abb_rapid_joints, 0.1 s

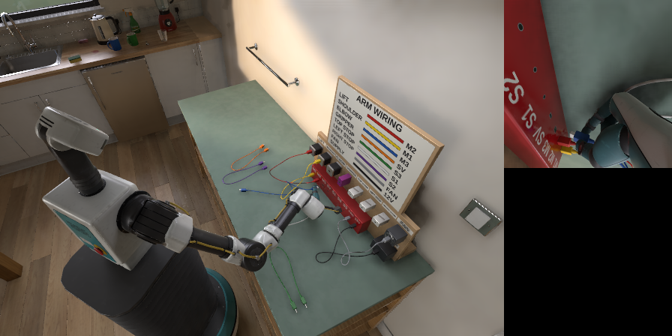R joints 22 39 71 65 -53 147, 608 -481 44, 96 27 -6, -7 5 -100, 2, tips 17 34 124, 16 56 125, 7 46 62, -10 43 55, -22 42 51. Torso joints 350. Base. Camera -207 -639 1039, 60 35 -72, 45 -89 -6
MoveAbsJ [22.5,38.6,71.1,64.6,-53.4,146.5], vmax, fine, tool0;
g_MoveTo 2.2;
Set_thumb [16.7,33.9,123.9];
Set_index [16.0,56.5,125.3];
Set_middle [6.8,45.7,61.9];
Set_ring [-9.8,42.9,55.5];
Set_little [-21.9,41.7,50.8];
Set_torso [349.6];
Set_base [0.0,0.0,0.0];

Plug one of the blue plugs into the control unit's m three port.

MoveAbsJ [22.8,38.8,70.7,64.8,-53.5,146.2], vmax, fine, tool0;
g_MoveTo 0.0;
Set_thumb [17.8,46.6,119.8];
Set_index [18.0,43.2,120.2];
Set_middle [6.6,45.2,62.1];
Set_ring [-10.2,43.2,55.4];
Set_little [-21.3,41.0,51.7];
Set_base [-0.1,-0.2,0.0];
